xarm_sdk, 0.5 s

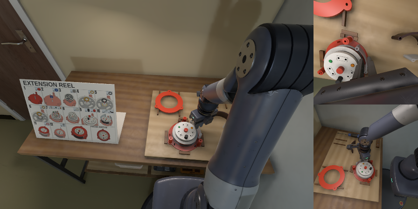R 411 -17 874, 1 0 -100, 49 -87 0, 13. Base. Camera 17 159 1511, 62 5 -78, 7 -100 0
arm.set_servo_cartesian([411.3, -17.1, 873.5, 179.8, -0.2, 29.2])
arm.set_gripper_position(97)
base.move(0.0, 0.0, 0.0)

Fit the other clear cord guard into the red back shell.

arm.set_servo_cartesian([426.1, -81.8, 897.7, 179.8, -0.3, 50.4])
arm.set_gripper_position(120)
base.move(-0.1, 0.0, 0.0)
